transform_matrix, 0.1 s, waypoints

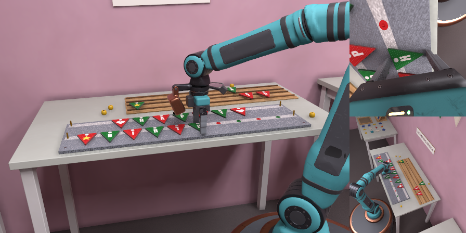R 400 201 26, -1 0 -100, -97 22 1, 93. Camera -554 694 499, 86 -36 -38, -39 -92 -3
matrix: -0.223 -0.975 -0.008 0.400 -0.975 0.223 -0.002 0.201 0.004 0.008 -1.000 0.026; gripper: 0.093

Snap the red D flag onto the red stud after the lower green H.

matrix: -0.222 -0.975 -0.019 0.400 -0.975 0.222 0.000 0.201 0.004 0.019 -1.000 0.036
